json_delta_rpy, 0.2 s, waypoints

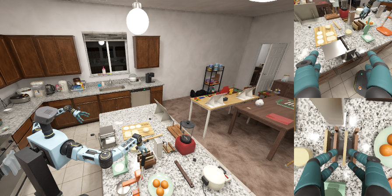R 464 -632 166, 26 -17 -95, -63 -78 -4, 24, tips 19 -20 131, 19 20 131, -19 20 131, -19 -20 131. L 471 129 357, 28 -77 -58, -94 -34 0, 112, tips 19 66 131, 19 -66 131, -19 -66 131, -19 66 131. Base. Camera -324 -1043 1127, 83 39 -40, 42 -91 -2

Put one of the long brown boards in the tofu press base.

{"right": {"position": {"x": -12.4, "y": -26.1, "z": -23.9}, "rotation": {"roll": 0.4, "pitch": 2.8, "yaw": -3.8}, "grip": 0.23, "thumb": {"thumb_x": 0.0, "thumb_y": -0.3, "thumb_z": 0.1}, "index": {"index_x": 0.0, "index_y": 0.7, "index_z": 0.2}, "middle": {"middle_x": 0.0, "middle_y": 0.7, "middle_z": 0.2}, "ring": {"ring_x": 0.0, "ring_y": -0.6, "ring_z": 0.2}}, "left": {"position": {"x": 0.1, "y": 0.0, "z": -0.1}, "rotation": {"roll": 0.0, "pitch": 0.1, "yaw": 0.0}}}
